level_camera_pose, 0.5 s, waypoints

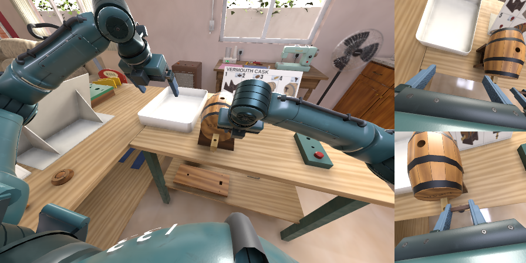R 125 287 339, 13 82 56, 98 0 -22, 39. L -126 181 418, 12 87 48, 97 0 -24, 110. Base. Camera 484, 0 65 76, 100 0 0
R531572335513582556598500478039 L468545354512587548597500476110 B500500500

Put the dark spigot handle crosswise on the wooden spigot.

R518574342516579560597499475000
